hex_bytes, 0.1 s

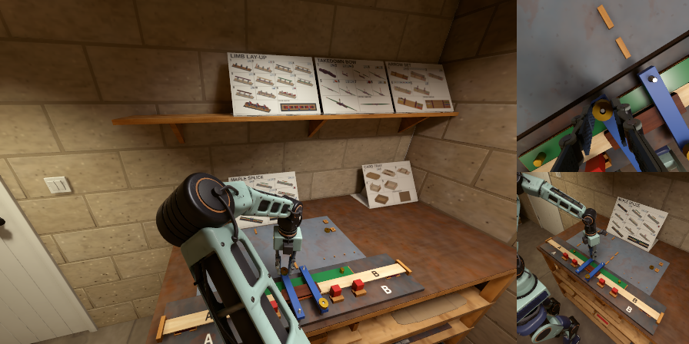R 101 604 468, 0 100 -1, 100 0 -7, 28. Base. Camera 691, 0 39 92, 100 0 0

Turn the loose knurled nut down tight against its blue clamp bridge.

8057FF7FE80C7FC7F9AB3800800800
